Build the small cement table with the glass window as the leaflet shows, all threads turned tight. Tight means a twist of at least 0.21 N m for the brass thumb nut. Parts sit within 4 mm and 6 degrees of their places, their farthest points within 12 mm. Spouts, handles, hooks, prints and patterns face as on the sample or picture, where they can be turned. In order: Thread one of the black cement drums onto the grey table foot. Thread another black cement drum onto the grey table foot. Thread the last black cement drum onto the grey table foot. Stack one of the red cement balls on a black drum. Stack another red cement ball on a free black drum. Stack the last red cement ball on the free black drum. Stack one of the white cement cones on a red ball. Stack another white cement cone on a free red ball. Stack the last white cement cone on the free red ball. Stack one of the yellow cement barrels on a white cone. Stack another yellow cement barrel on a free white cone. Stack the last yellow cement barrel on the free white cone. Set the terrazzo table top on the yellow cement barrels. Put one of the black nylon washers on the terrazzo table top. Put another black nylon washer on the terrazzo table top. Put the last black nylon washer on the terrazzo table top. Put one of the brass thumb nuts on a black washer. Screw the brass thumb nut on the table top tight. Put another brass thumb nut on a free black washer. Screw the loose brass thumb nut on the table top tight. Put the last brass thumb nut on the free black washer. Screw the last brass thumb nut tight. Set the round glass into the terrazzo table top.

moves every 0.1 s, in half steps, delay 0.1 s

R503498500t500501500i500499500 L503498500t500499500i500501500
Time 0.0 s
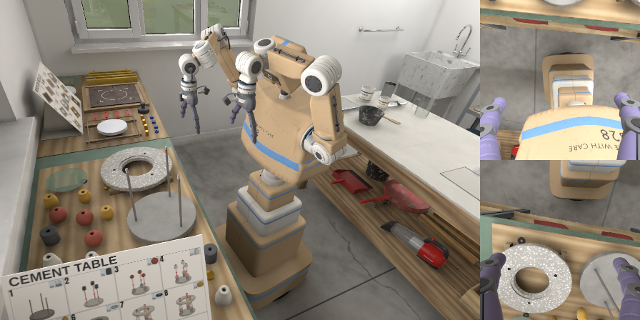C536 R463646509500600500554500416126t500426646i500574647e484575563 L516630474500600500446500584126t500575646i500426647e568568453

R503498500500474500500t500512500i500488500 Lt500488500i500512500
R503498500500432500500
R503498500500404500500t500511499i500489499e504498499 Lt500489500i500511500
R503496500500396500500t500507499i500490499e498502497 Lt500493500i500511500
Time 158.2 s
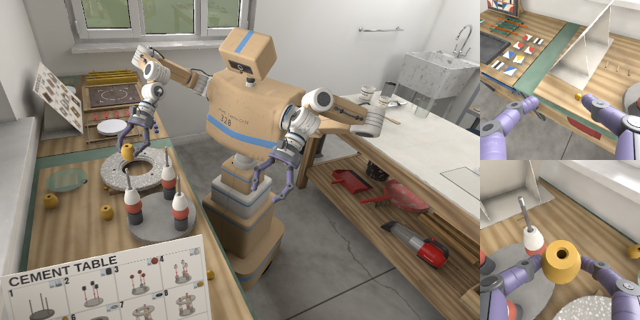C536 R422645455477564426405500530039t500473645i500529646e415595555 L531634396455564438419500559052t500534646i500466647e613601452

R570428503500490500500
R558440504500492500500
R541456505500494500500
R525472504
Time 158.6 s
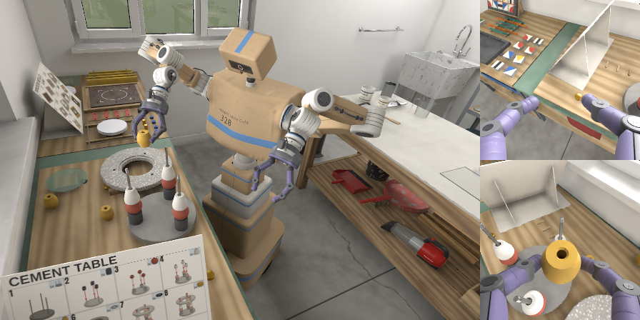C536 R436631455482564425403500523039t500473645i500529646e422588554 L531634396455564438419500559052t500534646i500466647e613601452

R512486503
hold
R500496503
hold
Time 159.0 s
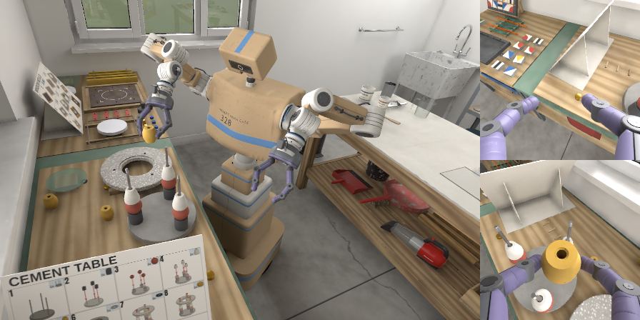C536 R438629455483564425403500522039t500473645i500529646e424587554 L531634396455564438419500559052t500534646i500466647e613601452

R501498504
R512498509
R525498517
R542502523
R551508529e516486498
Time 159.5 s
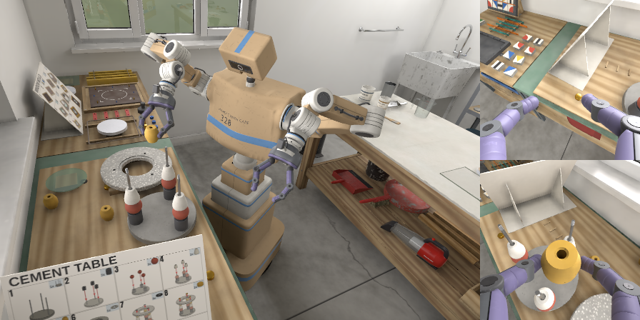C536 R442629457483564425403500522039t500473645i500529646e425586554 L531634396455564438419500559052t500534646i500466647e613601452

R542518523e512492496
R525526514
R509530506
R501528504
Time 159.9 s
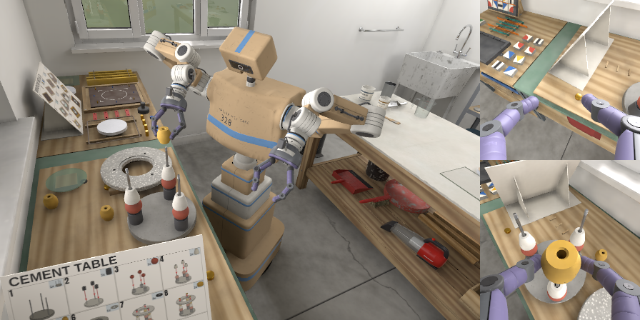C536 R450634460483564425403500523039t500473645i500529646e427586552 L531634396455564438419500559052t500534646i500466647e613601452

R499524506499498498500
R501522504
R500524503500500500500
R500530503
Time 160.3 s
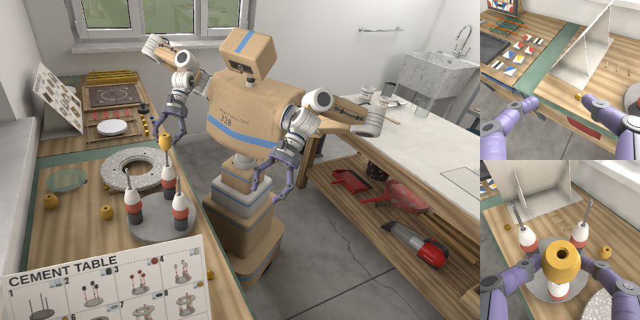C536 R450640460484564425402501522039t500473645i500529646e425588551 L531634396455564438419500559052t500534646i500466647e613601452

R500546503 L500496503
R500560503
R500562503
R500554503
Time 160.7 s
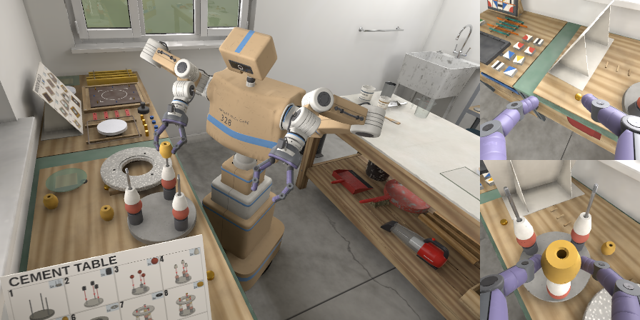C536 R450652460483564425402500522039t500473645i500529646e423594547 L531634396455564438419500559052t500534646i500466647e613601452

R500538503
R500524503
hold
R500500503
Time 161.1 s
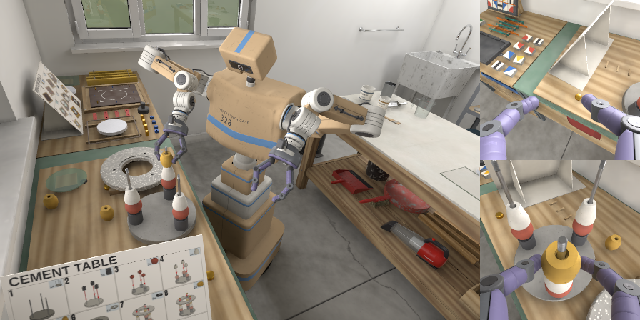C536 R450659460483564425402500522039t500473645i500529646e422597545 L531634396455564438419500559052t500534646i500466647e613601452

hold
R500498503
Rt500516495i500475492
Rt500506499i500491498
Rt500499500i500501500
Rt500497500i500503500
Rt500495500i500504500
Rt500491500i500508500
Rt500493500i500506500
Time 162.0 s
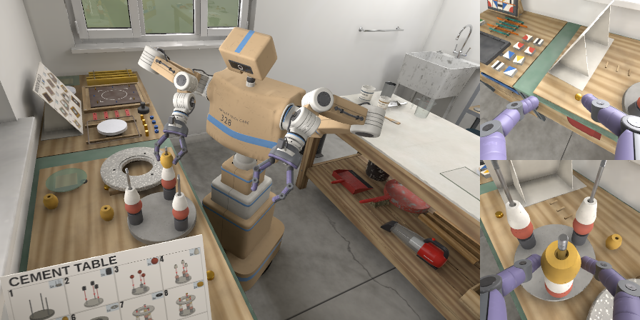C536 R450659460483564425402500522047t500468646i500532646e422597545 L531634396455564438419500559052t500534646i500466647e613601452

Ri500503500
hold
hold
R500486507t500498500i500502500
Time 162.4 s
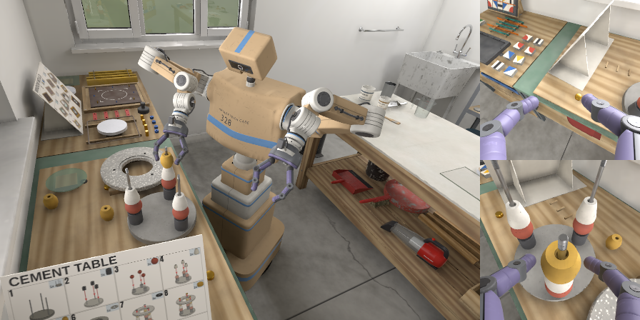C536 R450659460483564425402500522058t500463646i500537646e422597545 L531634396455564438419500559052t500534646i500466647e613601452

R502470513
R501444524500502500500
R495426534500506500500e510454537
R483414545500510500500
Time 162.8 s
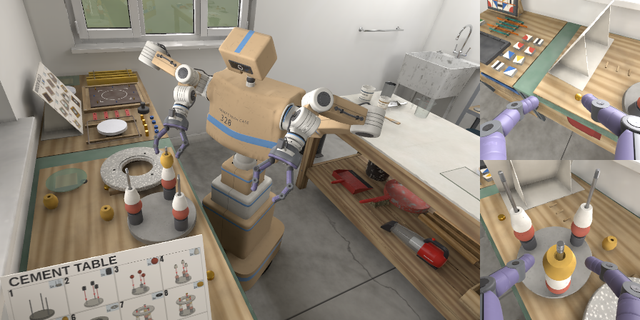C536 R449649464482564425403500524061t500461646i500538646e423591550 L531634396455564438419500559052t500534646i500466647e613601452

R468414554500514500500e508448564
R445434556498518501500e500460570
R423456554498522501500e488480564
R407478549500524500500e473498555
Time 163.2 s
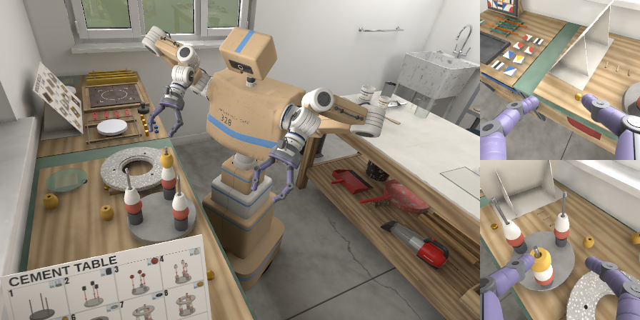C536 R438635475473563427406500535061t500461646i500538646e422582565 L531634396455564438419500559052t500534646i500466647e613601452

R399494542500522500500e474502552
R397504539498520501500e471510549
R397508536498520501500e465520541
R395512533500518500500e462530533
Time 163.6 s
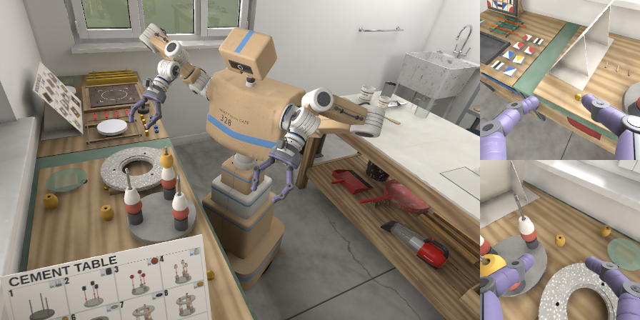C536 R416635483462562432413501549061t500461646i500539646e416584576 L531634396455564438419500559052t500534646i500466647e613601452

R395512530500518500500e464532532
R394510532498518501500
R397506532500518503500
R395506533500518503500
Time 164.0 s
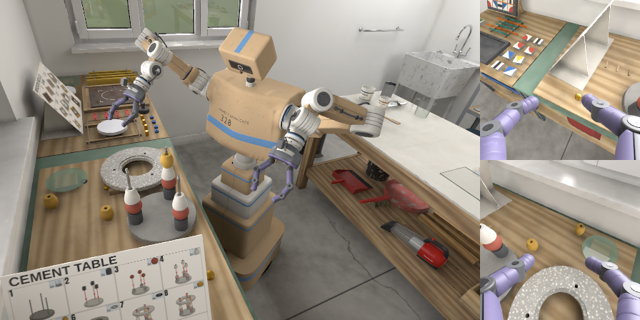C536 R391638490453562438421500561061t500461646i500539646e408591583 L531634396455564438419500559052t500534646i500466647e613601452

R396504535500518500500
R395502536500518500500
R399498538498518501500
R401496541498518501500
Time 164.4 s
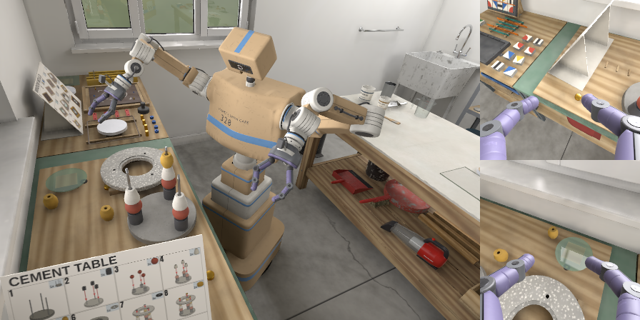C536 R369639497445562444429501570061t500461646i500539646e404598589 L531634396455564438419500559052t500534646i500466647e613601452

R400492547500520500500
R405490550501522502500
R410488557501524502500
R417484566502526499500
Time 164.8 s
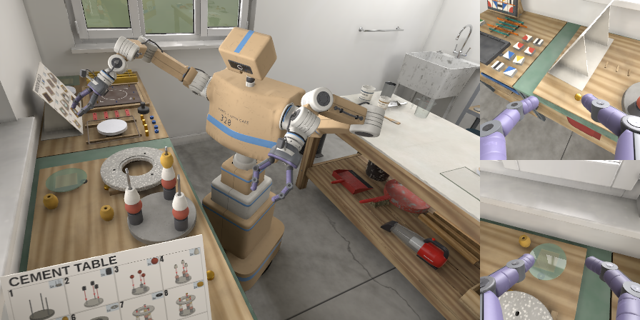C536 R351637507439563452439501579061t500461646i500539646e402601592 L531634396455564438419500559052t500534646i500466647e613601452

R426482575502528499500
R444484579500526500500
R462486576500522500500e504496522
R477488562500516500500
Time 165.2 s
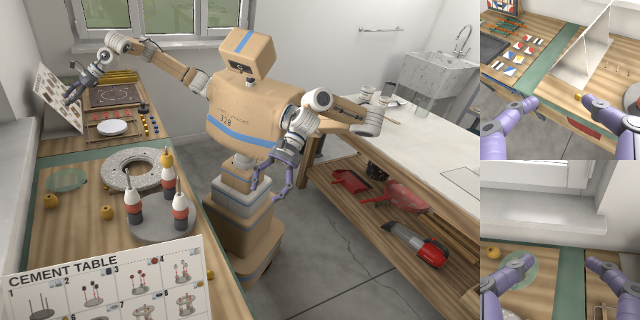C536 R337635523432564464454501589061t500461646i500539646e402602597 L531633396455564438419500559052t500534646i500466647e613601452

R490492540
R497496520
hold
hold
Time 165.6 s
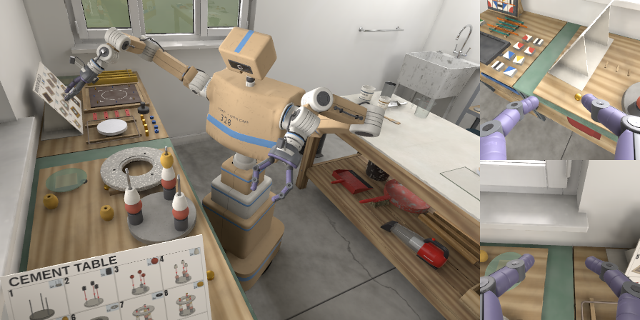C536 R336634528431564467457501590061t500461646i500539646e402602599 L531634396455564438419500559052t500534646i500466647e613601452

R503496500500502500500
hold
hold
hold
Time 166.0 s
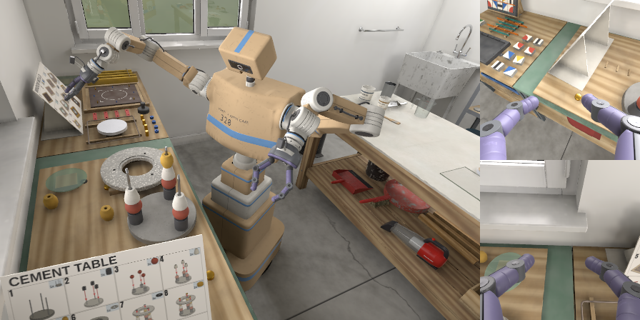C536 R336634528431564467458501591061t500461646i500539646e402602599 L531634396455564438419500559052t500534646i500466647e613601452

hold
R504498499
hold
R506496501
R504496502
hold
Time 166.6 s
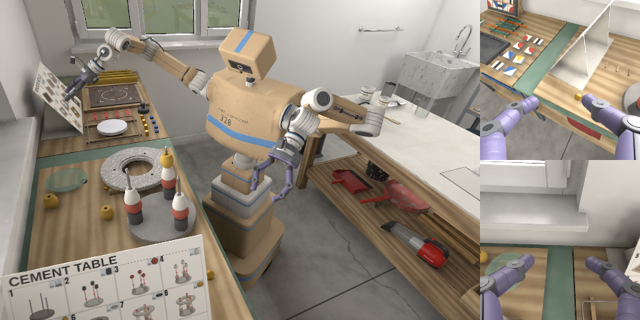C536 R336634528431564467458501591061t500461646i500539646e402602599 L531634396455564438419500559052t500534646i500466647e613601452

hold
B499499503
B498497513
B496494528
B494492543
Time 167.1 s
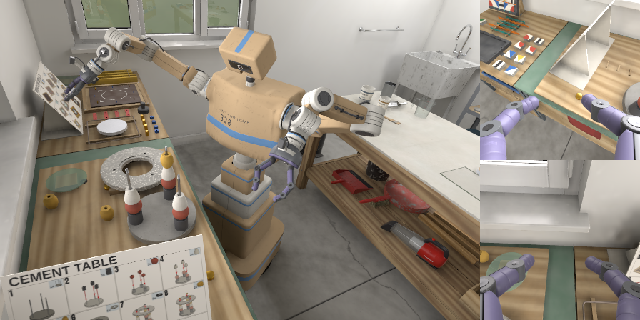C536 R336634524432564465456501590061t500461646i500539646e400602595 L535634397456564436417500556052t500534646i500466647e616601457

B492489554
B491487564
B490485571
B489484576
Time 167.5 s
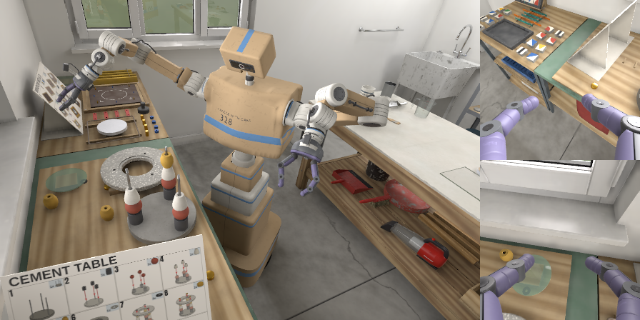C536 R342634498438564454441501581061t500461646i500539646e393602577 L559633406467564430409500542052t500534646i500466647e630601480

B490484575
B490485572
B491487566
B492489555
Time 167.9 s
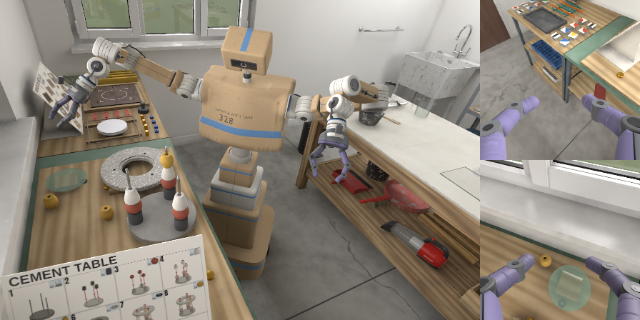C536 R357634464451564441424501565061t500461646i500539646e388602555 L589633426485564424402500519052t500534646i500466647e641601510

B494491545
B495494530
B498497515
hold
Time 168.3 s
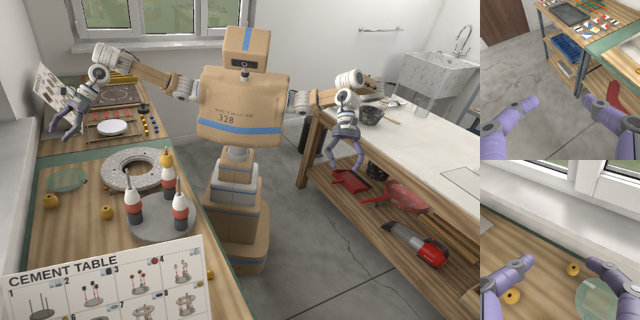C536 R365634451456564437418501557061t500461646i500539646e387602545 L600634435492564423401500510052t500534646i500466647e643601524

hold
hold
hold
hold
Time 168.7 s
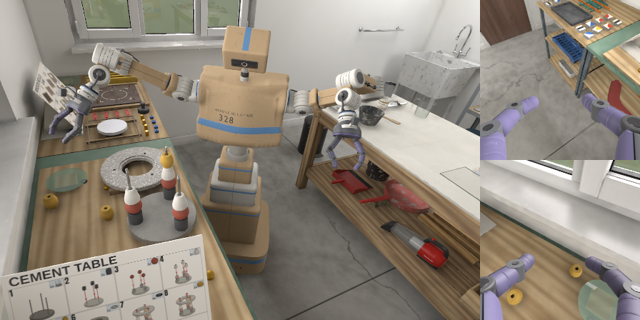C536 R366634451457564437418501557061t500461646i500539646e387602545 L600634435492564423400500510052t500534646i500466647e643601524

hold
hold
R497508502
R491522502
R480548503
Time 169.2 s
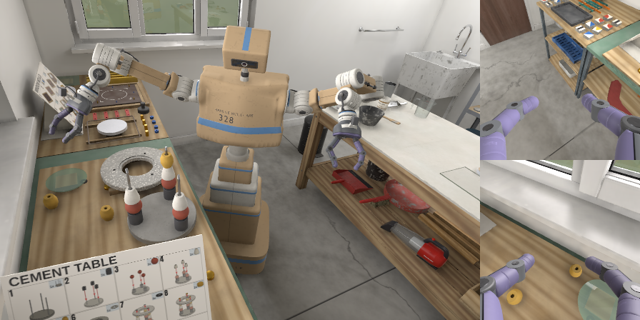C536 R365636451457564437418501557061t500461646i500539646e386603546 L600634435492564423400500510052t500534646i500466647e643601524

R471570501
R464588502
R463594500
R461596501
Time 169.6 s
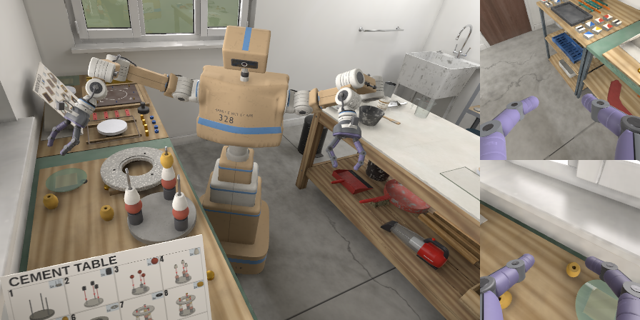C536 R358652450457564437418501557061t500461646i500539646e381613548 L600634435492564423400500510052t500534646i500466647e643601524

R463600500501502502500
R463600500
R463596500
R464592499e493548498
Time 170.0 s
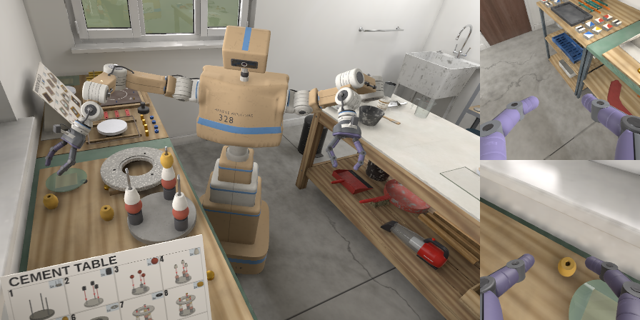C536 R349676450456565438419500558061t500461646i500539646e379622548 L600634435492564423400500510052t500534646i500466647e643601524

R470580497
R480556497
R492534496
R499512498
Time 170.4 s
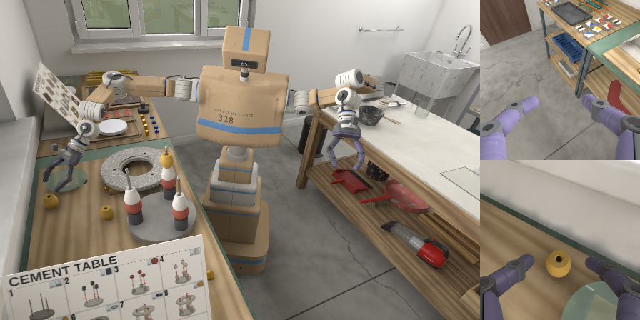C536 R344689449456565438419500558061t500461646i500539646e378628546 L600633435492564423400500510052t500534646i500466647e643601524

hold
hold
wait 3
R503496500
hold
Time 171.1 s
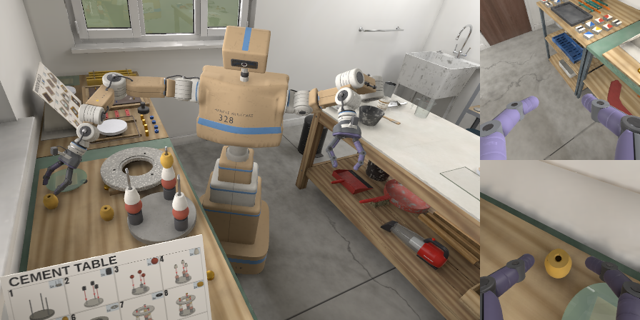C536 R344690448456565438419500558061t500461646i500539646e378629546 L600633435492564423400500510052t500534646i500466647e643601524

hold
hold
R500504500
R498516497
R495530494
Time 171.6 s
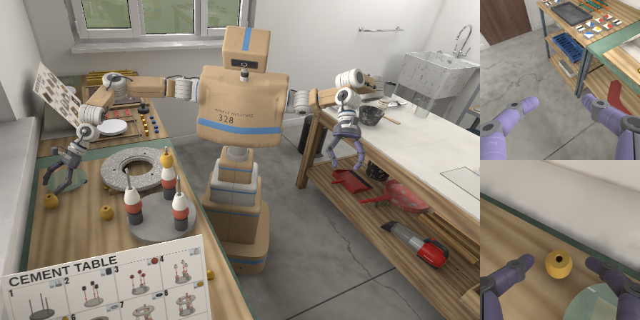C536 R344691448456565438419500558061t500461646i500539646e379629545 L600633435492564423400500510052t500534646i500466647e643601524

R496538491
R494540489
R494538492
R497528492
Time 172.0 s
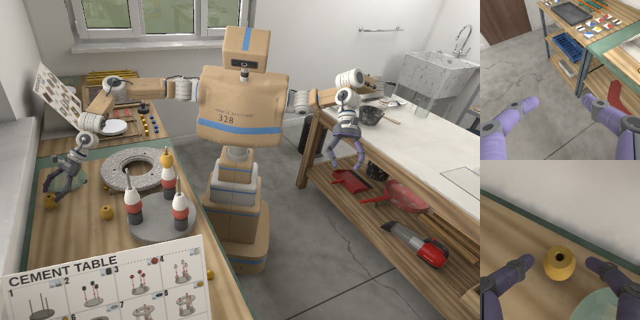C536 R343700445456565438419500558061t500461646i500539646e380632540 L600634435492564423400500510052t500534646i500466647e643601524

R498520497
hold
R501500502
R501496502
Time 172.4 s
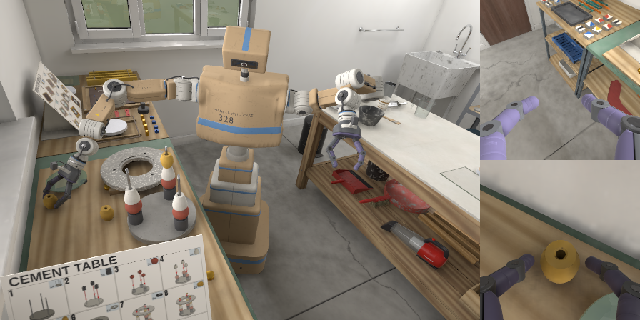C536 R342704444456565438419500558061t500461646i500539646e381634539 L600633435492564423400500510052t500534646i500466647e643601524

hold
Rt500505500i500495500
hold
Rt500505500
Rt500504500i500495500
Rt500504500i500496500
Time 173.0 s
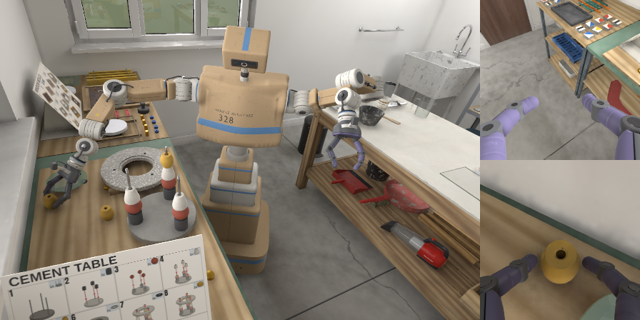C536 R342704444456565438419500558052t500466646i500534646e381634539 L600633435492564423400500510052t500534646i500466647e643601524

Rt500504500i500495500
Rt500504500i500496500
Rt500504500i500496500
Rt500503500i500496500
Rt500511498i500483496
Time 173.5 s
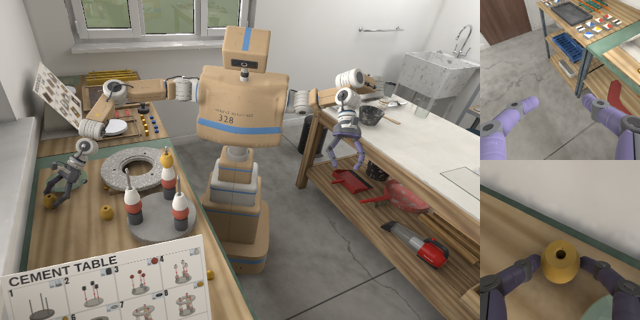C536 R342704444456565438419500558043t500470646i500530646e381634539 L600633435492564423400500510052t500534646i500466647e643601524

Rt500518494i500471490
Rt500521493i500468488
Rt500523492i500467487
hold
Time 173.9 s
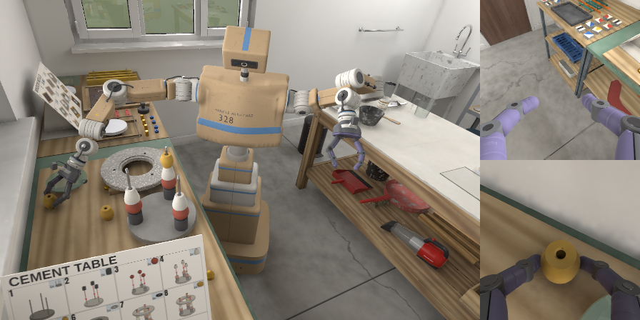C536 R342704444456565438419500558039t500472646i500528646e381634539 L600633435492564423400500510052t500534646i500466647e643601524

hold
R507484502
R514470499498496501500
R532448496498494501500
R551432492500492500500
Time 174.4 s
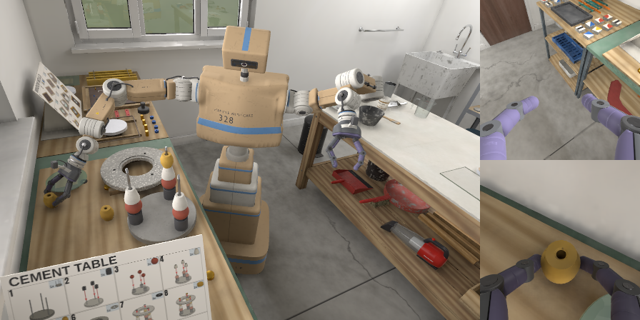C536 R344701444457564437418500557039t500472646i500528646e380632541 L600633435492564423400500510052t500534646i500466647e643601524

R566418485500490500500
R574414482500488500500
R577414480500488500500
R577414480500488500500e514458479
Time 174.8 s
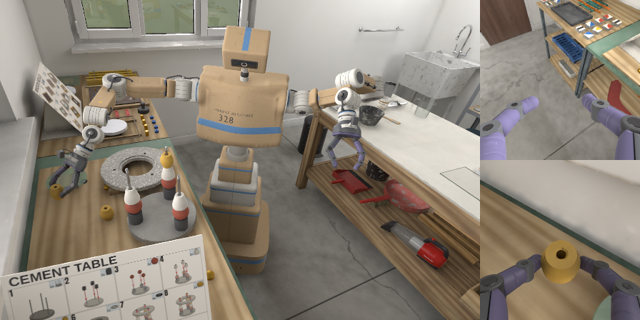C536 R358684441461564434413500550039t500472646i500528646e380625542 L600633435492564423400500510052t500534646i500466647e643601524

R579416479500488500500e520454473
R579416479500490500500
R580416478502490499500
R581416475502490499500
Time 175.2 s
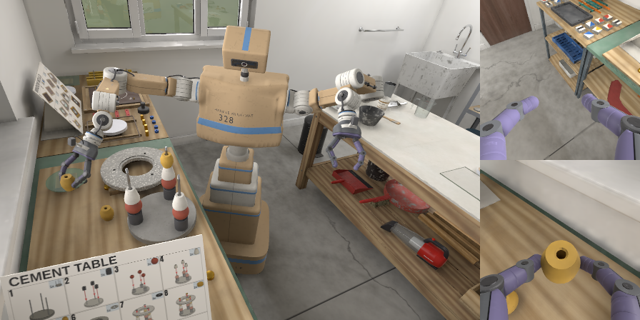C536 R374668436467564431410500543039t500472646i500528646e385616537 L600634435492564423400500510052t500534646i500466647e643601524

R581418475500488500500
R580422478500488500500
R583422478500488500500
R585424477500490500500
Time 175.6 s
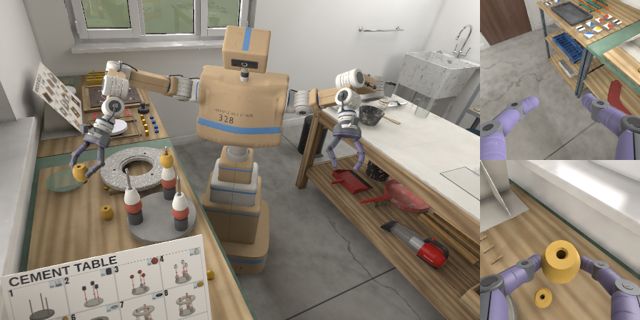C536 R391651430473564428406500535039t500472646i500528646e392607530 L600634435492564423400500510052t500534646i500466647e643601524

R585430477500490500500
R591432475500488500500
R592438476500486500500e562458469
R596444478500486500500
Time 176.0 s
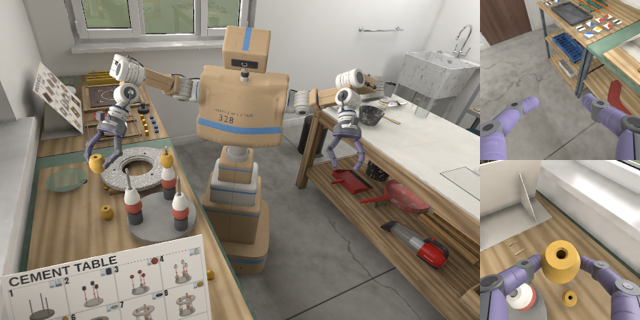C536 R410637425479565427404500528039t500472646i500528646e404598524 L600634435492564423400500510052t500534646i500466647e643601524

R598454482498486501500
R601464482497486500500
R605476484499486498500
R606486486500486500500
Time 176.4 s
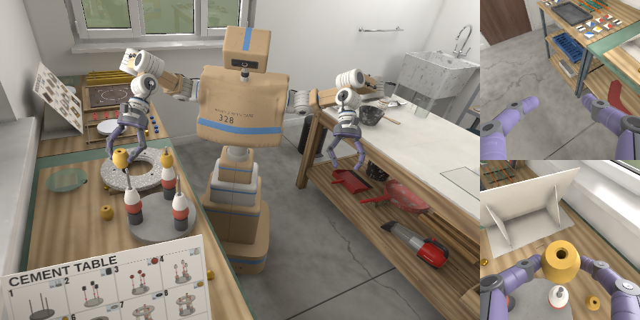C536 R431629420486564424402500518039t500472646i500528646e417592518 L600634435492564423400500510052t500534646i500466647e643601524

R602494489500488500500
R591500492500492500500
R565502497500494500500
R539502499
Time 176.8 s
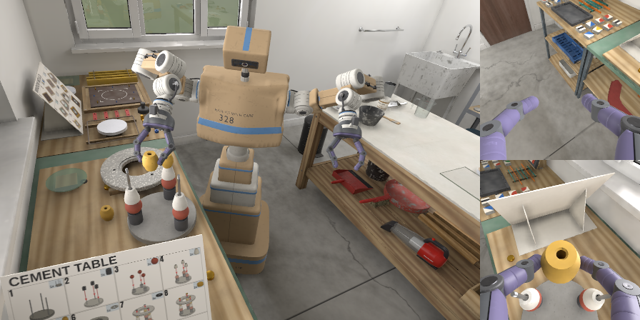C536 R452628417492565424401499510039t500472646i500528646e428591513 L600634435492564423400500510052t500534646i500466647e643601524

R516500501
R502498503
hold
hold
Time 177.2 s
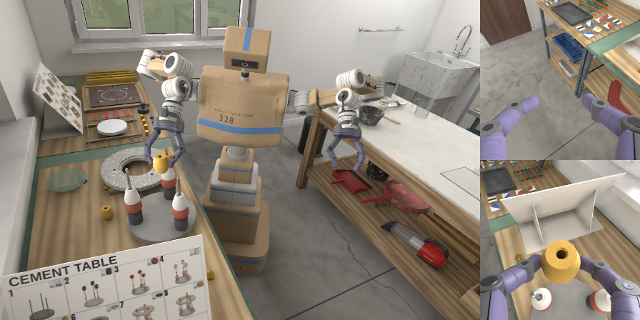C536 R456629417493565424400500509039t500472646i500528646e430591513 L600634435492564423400500510052t500534646i500466647e643601524

hold
hold
R494498505
hold
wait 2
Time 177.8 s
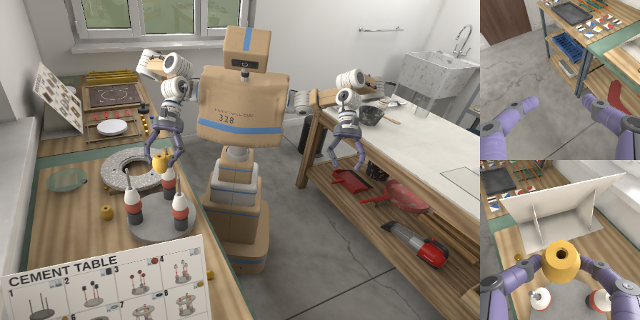C536 R455629417493565424400500509039t500472646i500528646e429591513 L600634435492564423400500510052t500534646i500466647e643601524

R510498510
R523500518
R542502526
R553506531
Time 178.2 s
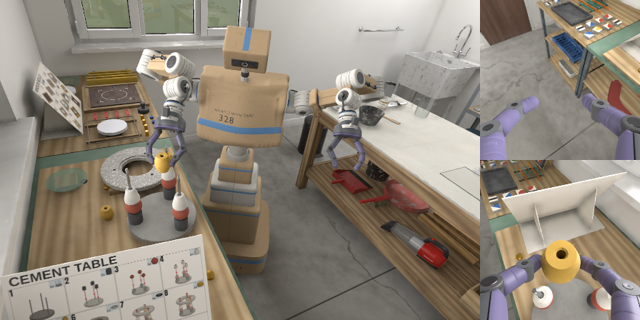C536 R459629419493564424400500509039t500472646i500528646e431591513 L600634435492564423400500510052t500534646i500466647e643601524

R542516526
R525526517
R507532510
R501528504
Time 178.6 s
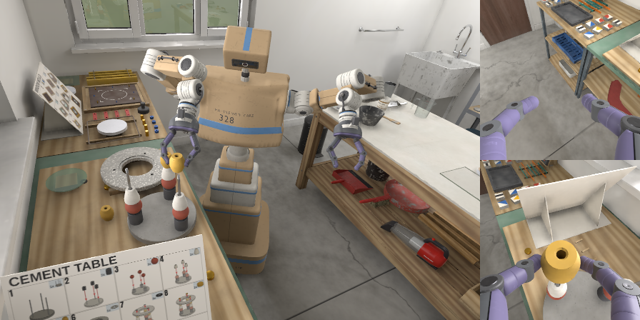C536 R467634423492564424400499509039t500472646i500528646e433592512 L601634435492564423400500510052t500534646i500466647e643601524

R497522502
R497522502
R498524504
R498530504
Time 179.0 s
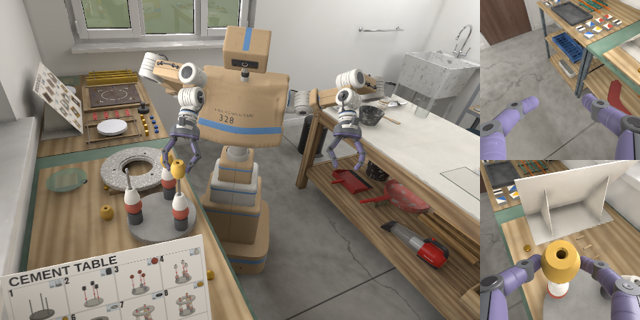C536 R467640423493565424400499509039t500472646i500528646e431594510 L600634435492564423400500510052t500534646i500466647e643601524

R498546504
R498562501
R498560501
R498554504
